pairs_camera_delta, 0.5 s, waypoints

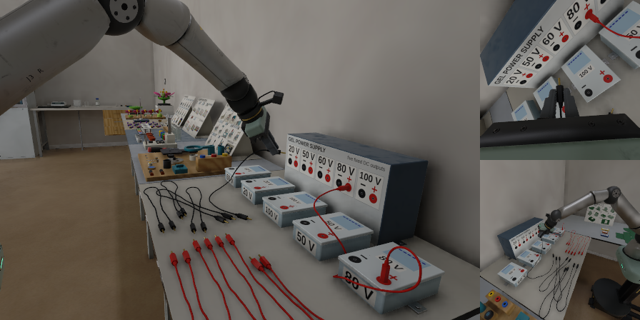R 99 -34 844, 51 70 49, -13 63 -76, 13. Base. Camera 375, 3 -97 -25

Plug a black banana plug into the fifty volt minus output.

position x=+39 y=+27 z=+59 rotation rx=+8.5 ry=-18.3 rz=-8.2 grip=-13 | base forward=+0 left=+0 turn_left=+0.0
